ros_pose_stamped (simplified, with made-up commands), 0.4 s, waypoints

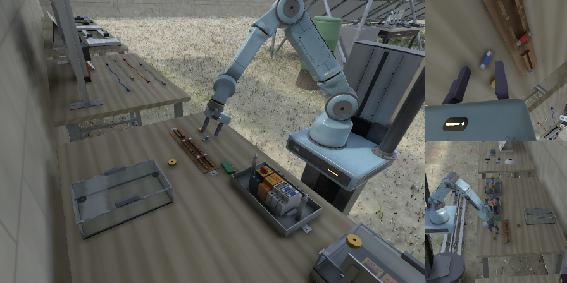R 542 -239 50, 46 3 -89, 85 -31 42, 48. Base. Camera 954 437 524, -46 -69 -56, -85 53 5
pose: {position: {x: 0.5422, y: -0.2389, z: 0.0500}, orientation: {x: 0.786, y: 0.572, z: 0.201, w: 0.124}}
gripper: {position: 0.0477}
base: {forward: 0.0000, left: 0.0000, turn_left: 0.000}

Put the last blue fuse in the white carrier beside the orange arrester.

pose: {position: {x: 0.5517, y: -0.2320, z: 0.0480}, orientation: {x: 0.632, y: 0.761, z: 0.008, w: 0.150}}
base: {forward: 0.0000, left: 0.0003, turn_left: 0.000}
